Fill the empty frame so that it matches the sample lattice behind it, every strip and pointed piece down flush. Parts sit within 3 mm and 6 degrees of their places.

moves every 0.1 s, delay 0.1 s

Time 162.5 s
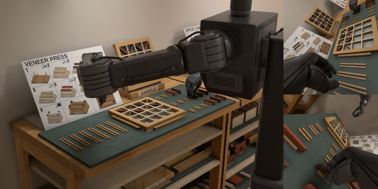C520 R561667702481598506428490431003t512531605i518546605m504546604r492533556l482533551e626580677 L462634596500600500498500400013t513473605i520448606m505448605r492466556l482467550e471580500

R500492499
R499486497500499501500
R496481494500497501500
R490478487501494501500
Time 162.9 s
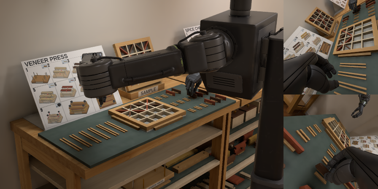C520 R561664701480598505429490431002t512532605i519547605m504546604r492533556l482533551e627579677 L461634596500600500498500400013t513473605i520448606m505448605r492466556l482467550e471580500

R483477479501491501500
R475479470502489501500
R466483461502488501500
R461489455502487501500
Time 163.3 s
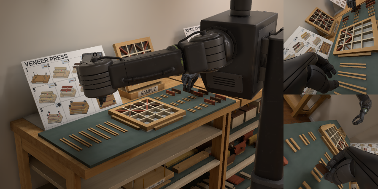C520 R554657694479598505436490423002t512532605i519547605m504546604r492533556l482533551e628577677 L462634596500600500498500400013t513473605i520448606m505448605r492466556l482467550e471580500

R458494452501487501500
R458497452501487501500e476514506
R458498452502487502500e473514506
R458499452502486502500e468515506
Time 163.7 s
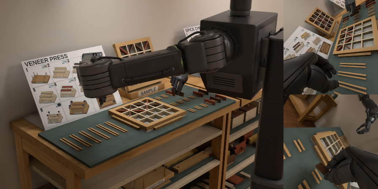C520 R540655678478597504449491414002t512532605i519547605m504546604r492533556l482533551e623580678 L462634596500600500498500400013t513473605i520448606m505448605r492466556l482467550e471580500

R458499451502486502500
R458499451502487502500
R458498451502487502500
R459499452502487501500
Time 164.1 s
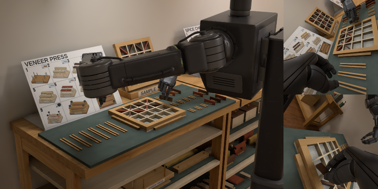C520 R525655662475597502464493407002t512532605i519547605m504546604r492533556l482533551e612585680 L461634596500600500498500400013t513473605i520448606m505448605r492466556l482467550e471580500

R459499451502487501500
R458500452502487502500e449515495
R458501452502487502500e446513492
R460502455502487502500
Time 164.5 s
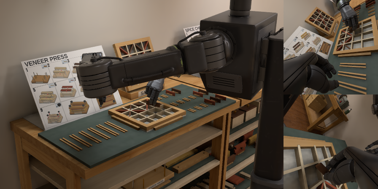C520 R510656645474596500479495402002t512532605i519547605m504546604r492533556l482533551e596592679 L461634596500600500498500400013t513473605i520448606m505448605r492466556l482467550e471580500

R465505458502487501500
R473507467502488501500
R481506476501490501500
R489504485501494502500
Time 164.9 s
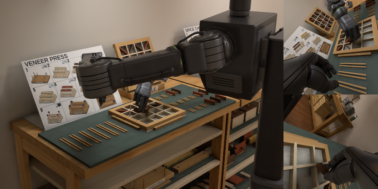C520 R498658632473596498494497400002t512532605i519547605m504546604r492533556l482533551e579596675 L461634596500600500498500400013t513473605i520448606m505448605r492466556l482467550e471580500

R495502492
R499500497500499501500
hold
hold
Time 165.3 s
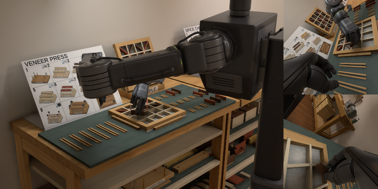C520 R496659629472596498498497400002t512532605i519547605m504546604r492533556l482533551e575598673 L461634596500600500498500400013t513473605i520448606m505448605r492466556l482467550e471580499

hold
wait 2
R502500501
hold
R502500501
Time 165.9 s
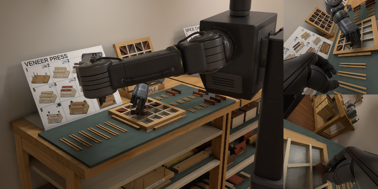C520 R496659629472596498498497400002t512532605i519547605m504546604r492533556l482533551e575598673 L461634596500600500498500400013t513473605i520448606m505448605r492466556l482467550e471580500

hold
hold
hold
R500502501498499497500
R499504501496498495500
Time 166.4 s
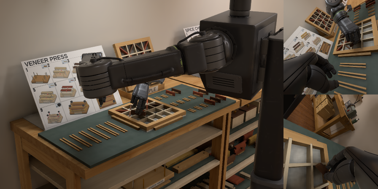C520 R496659630472596497498497400002t512532605i519547605m504546604r492533556l482533551e575598673 L461634596500600500498500400013t513473605i520448606m505448605r492466556l482467550e471580500

R499505501496498495500
R500505500
R502505500
R503504500
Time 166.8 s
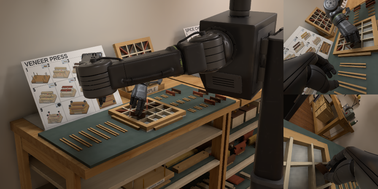C520 R496661630477597493500493400002t512532605i519547605m504546604r492533556l482533551e573599671 L461634596500600500498500400013t513473605i520448606m505448605r492466556l482467550e471580500

R503504500
R502503500
R501504499500501499500
R500504499500500497500
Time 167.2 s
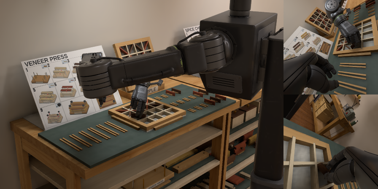C520 R496662630477597493500493400002t512532605i519547605m504546604r492533556l482533551e573600671 L461634596500600500498500400013t513473605i520448606m505448605r492466556l482467550e471580499

R499506499500500495500
R499506500500500494500
R499507500500500494500
R499506500501500495500
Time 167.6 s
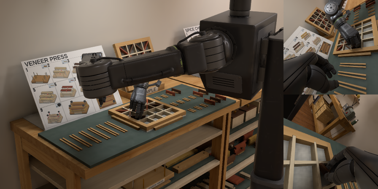C520 R496664630482598493500493400002t511532605i519547605m504547604r492533556l482533551e570601670 L461634596500600500498500400013t513473605i520448606m505448605r492466556l482467550e471580500

R500504499
hold
hold
R501500500t500503499i499497499m500497499
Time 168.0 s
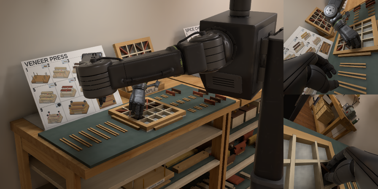C520 R496666630486599494499493400002t511532605i519547605m504547604r492533556l482533551e568601668 L461634596500600500498500400013t513473605i520448606m505448605r492466556l482467550e471580500

Rt500501500i500499500m500499500
R501500501t500499500i500501500m500501500
R501499501t500499500i500502500
R501496501t500498500i500502500m500502500
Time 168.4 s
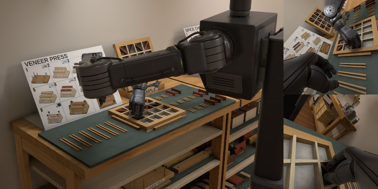C520 R496666630486599494499493400004t511531605i519548605m504548604r492533556l482533551e568601668 L461634596500600500498500400013t513473605i520448606m505448605r492466556l482467550e471580500

R501491501t500497500i500503500m500503500e498493502
R502485502499501500500t500497500m500503500
R504480504499502500500i500502500
R508477515500505500500t501498500i501501500
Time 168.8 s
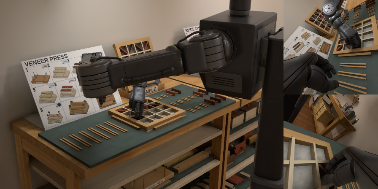C520 R496663631486599493499493400010t511528605i519551605m504551604r492533556l482533551e568599669 L461634596500600500498500400013t513473605i520448606m505448605r492466556l482467550e471580500

R514477527500508500500m501500501
R522484542500511501500
R527492553499514501500e540489517
R530497560499515501500e542489515
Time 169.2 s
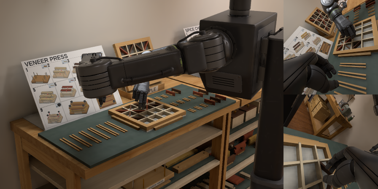C520 R501656641485599495489493401012t512527605i519551605m505551605r492533556l482533551e576595674 L461634596500600500498500400013t513473605i520448606m505448605r492466556l482467550e471580500

R531499562500516501500
R531499562500516501500
R531499562500516501500m500501500
R531500562500516501500
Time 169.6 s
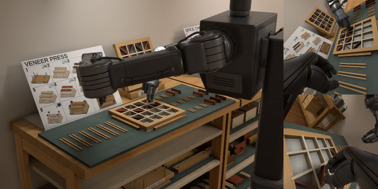C520 R511656663483598497470492405012t512526605i519551605m505551605r492533556l482533551e591592679 L462634596500600500498500400013t513473605i520448606m505448605r492466556l482467550e471580499

R531500562500516501500
R531501562500516500500e520492502
R531502561500516500500e515493501
R531505561501516501500e510497501
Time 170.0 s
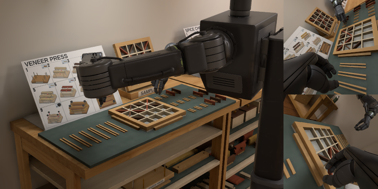C520 R521656684482598499453491412013t512527605i519551605m505552605r492533556l482533551e601590680 L462634596500600500498500400013t513473605i520448606m505448605r492466556l482467550e471580500

R530508560501516501500e505502499
R528509555501516501500e501504499
R524509547500515501500
R518508535501513501500
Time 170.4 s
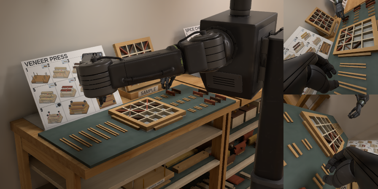C520 R531659705481598503437490423013t512527605i519551605m505552605r492533556l482533551e604589680 L462634596500600500498500400013t513473605i520448606m505448605r492466556l482467550e471580500

R512507523501510500500
R507504511501507500500
R503501504
hold
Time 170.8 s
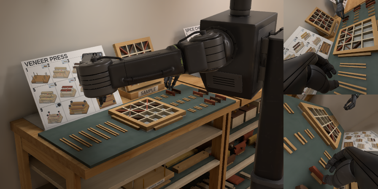C520 R535661713480598505429489431013t512527605i519551605m505552605r492533556l482533551e604591679 L462634596500600500498500400013t513473605i520448606m505448605r492466556l482467550e471580500

hold
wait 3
R500499497
hold
hold
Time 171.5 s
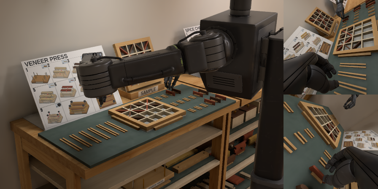C520 R535661713481598506428490431013t512527605i519551605m505552605r492533556l482533551e605591679 L462634596500600500498500400013t513473605i520448606m505448605r492466556l482467550e471580500

hold
R500506498
R500513498
R500516497
R500513498
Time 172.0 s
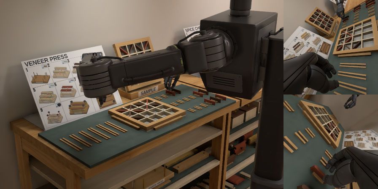C520 R535663713481598506428490431013t512527605i519551605m505552605r492533556l482533551e604592679 L462634596500600500498500400013t513473605i520448606m505448605r492466556l482467550e471580500

R500508498500500500500
hold
hold
hold
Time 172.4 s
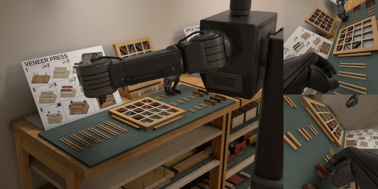C520 R535667713481598505428489431013t512527605i519551605m505552605r492533556l482533551e602594678 L462634596500600500498500400013t513473605i520448606m505448605r492466556l482467550e471580500

Rt501505500i499498500m499498500
Rm499497499
Rt501506499i499498500m499496499
Rt501505499i499497499m499496499
Rt501508498i499497499m499497499
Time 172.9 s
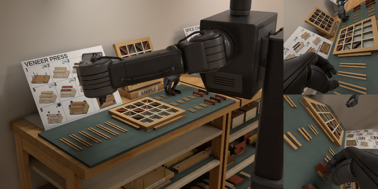C520 R535667713481598505428490431007t513530605i519550605m504550605r492533556l482533551e602594678 L462634596500600500498500400013t513473605i520448606m505448605r492466556l482467550e471580500

Rt501508498i499497499m500496499
Rt500508498i500497500
Rt500509498i500498500m500496498
Ri500498500m500496498
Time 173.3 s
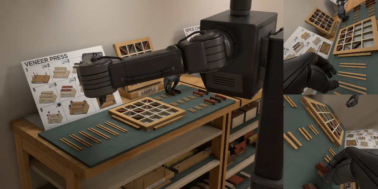C520 R535667713481598505428490431003t513531605i518548605m504547604r492533556l482533551e602594678 L462634596500600500498500400013t513473605i520448606m505448605r492466556l482467550e471580500

Ri500495498m500496498
Rt499508498m500496498
hold
Rt498507498m500496498
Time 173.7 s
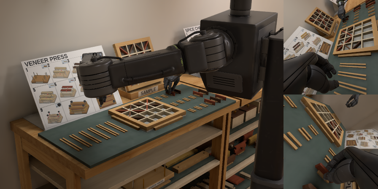C520 R535667713481598505428490431002t512531606i518546605m503546604r492533556l482533551e602594678 L462634596500600500498500400013t513473605i520448606m505448605r492466556l482467550e471580500

Rt498505498i499496498
R501496499
R501491499
R500485497500501500500
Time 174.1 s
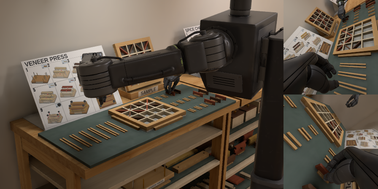C520 R535667713481598505428490431003t511530605i518545604m503545603r492533556l482533551e602594678 L462634596500600500498500400013t513473605i520448606m505448605r492466556l482467550e471580500

R498481492500503500500
R494478483501507500500
R490477472502511500500
R485479459502514500500
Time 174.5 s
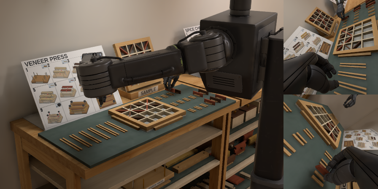C520 R534661711481598507426490434003t511530605i517545604m503545603r492533556l482533551e607590679 L461634596500600500498500400013t513473605i520448606m505448605r492466556l482467550e471580500

R480483446502516500500e524478501
R476489438502516500500
R475494434502516500500
R474497433502516501500
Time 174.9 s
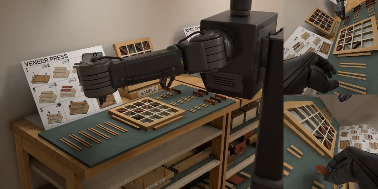C520 R528656696485598513415494448003t511530605i517545604m503545603r492533556l482533551e616583680 L462634596500600500498500400013t513473605i520448606m505448605r492466556l482467550e471580500

R474497432501516501500
R474497432501516501500
R473497433502516501500
R473498435502517502500
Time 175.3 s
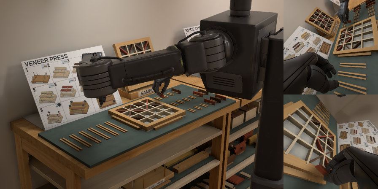C520 R519656673489598518407496464003t511530605i517545604m503545603r492533556l482533551e613583680 L461634596500600500498500400013t513473605i520448606m505448605r492466556l482467550e471580500

R473499437503517502500
R475502440503517502500
R477505446503517501500e455540484
R482506456502516501500
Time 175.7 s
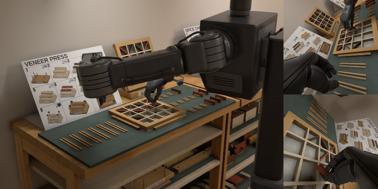C520 R510656651492597523402496483002t511530605i517545604m503545603r492533556l482533551e602596678 L461634596500600500498500400013t513473605i520448606m505448605r492466556l482467550e471580500

R488506468502513500500
R493504480501509500500
hold
R500501496
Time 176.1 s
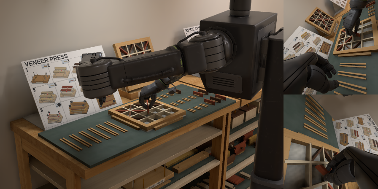C520 R505658639496596526400496499002t511530605i517544604m503545603r492533556l482533551e591606672 L461634596500600500498500400013t513473605i520448606m505448605r492466556l482467550e471580500

hold
hold
hold
hold
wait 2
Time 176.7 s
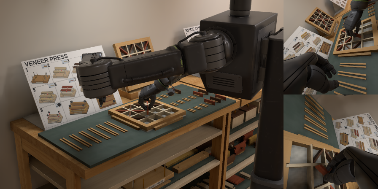C520 R505658638496596526400496501002t511530605i517544604m503545603r492533556l482533551e590607672 L461634596500600500498500400013t513473605i520448606m505448605r492466556l482467550e471580500

R501500501
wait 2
R501499500
R501499500501500500500
hold
R501500499501501500500
